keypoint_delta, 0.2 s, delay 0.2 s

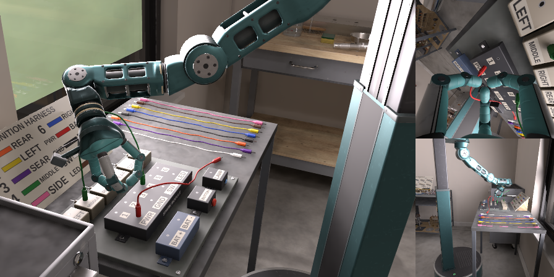R -140 500 718, 46 87 -20, -6 26 96, 12, tips 0 -15 137, 12 7 136, -12 7 136. Base. Camera 1397, 3 46 89, 100 -6 0

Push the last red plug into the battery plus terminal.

R498454524447524506429524511t500499500i501501500m499501500 B500500500
